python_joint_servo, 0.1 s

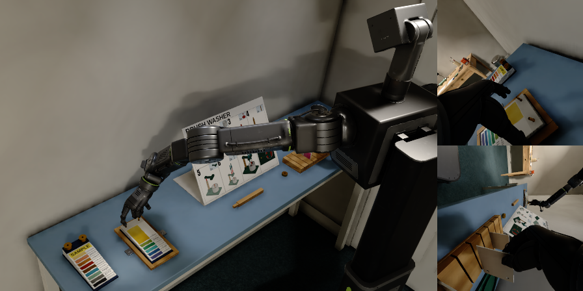R joints 27 63 -59 92 -52 30 37, 486 -250 109, 69 18 -70, -26 97 0, 0, tips 13 34 105, 20 45 105, 5 45 106, -8 36 47, -18 35 43. L joints 72 66 -120 65 -114 56 -55, 409 611 75, 3 -8 -100, 24 -97 8, 81, tips 13 11 103, 20 -90 104, 5 -89 106, -8 -33 56, -18 -33 50. Torso joints 862. Base. Camera -639 964 1157, 69 -43 -58, -48 -88 8
right.servo_j([0.470, 1.091, -1.033, 1.597, -0.906, 0.527, 0.649])
right.gripper.move(0.000)
right.move_thumb(0.013, 0.034, 0.105)
right.move_index(0.020, 0.045, 0.105)
right.move_middle(0.005, 0.045, 0.106)
right.move_ring(-0.008, 0.036, 0.047)
right.move_little(-0.018, 0.035, 0.043)
left.servo_j([1.248, 1.154, -2.093, 1.141, -1.994, 0.986, -0.961])
left.gripper.move(0.081)
left.move_thumb(0.013, 0.011, 0.103)
left.move_index(0.020, -0.090, 0.104)
left.move_middle(0.005, -0.089, 0.106)
left.move_ring(-0.008, -0.033, 0.056)
left.move_little(-0.018, -0.033, 0.050)
torso.move(0.862)
base.move(0.000, 0.000, 0.000)

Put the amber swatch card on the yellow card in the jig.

right.servo_j([0.575, 1.203, -1.065, 1.753, -0.960, 0.545, 0.832])
right.move_thumb(0.014, 0.042, 0.102)
right.move_index(0.019, 0.041, 0.103)
right.move_middle(0.005, 0.040, 0.103)
right.move_ring(-0.008, 0.035, 0.047)
left.servo_j([1.353, 1.343, -2.041, 1.455, -1.991, 1.033, -0.907])
